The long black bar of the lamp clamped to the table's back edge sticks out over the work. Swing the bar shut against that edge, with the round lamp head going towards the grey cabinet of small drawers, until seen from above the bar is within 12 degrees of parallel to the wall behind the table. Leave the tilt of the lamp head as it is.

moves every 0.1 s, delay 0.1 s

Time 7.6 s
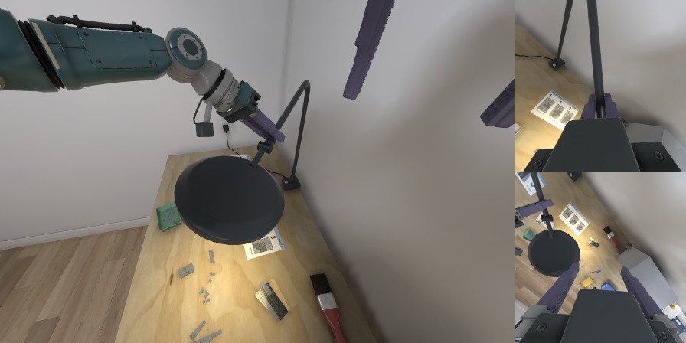C544 R535517280500600500584500445080e565466234 L519559332568572515568446451016e441506284

L555498483491489496500
L556498487491489496500
L555498490491489496500
L553498493492490496500
L549498496493491496500
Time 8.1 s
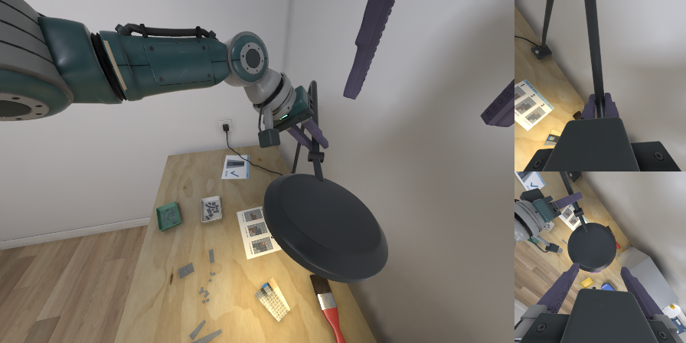C544 R535517280500600500584500445080e565466234 L542559326567572518573438474016e457509283

L542498499494492497500
L535498500495494497500
L526498500497496498500
L517498499
L511498499
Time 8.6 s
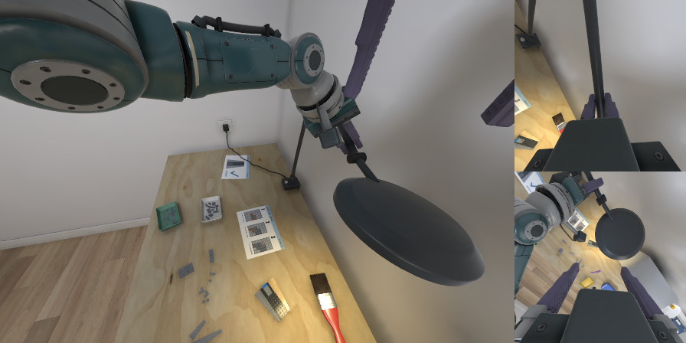C544 R535517280500600500584500445080e565466234 L558559325567572521574434489016e475505280

hold
hold
hold
L505498498500501499526
hold
hold
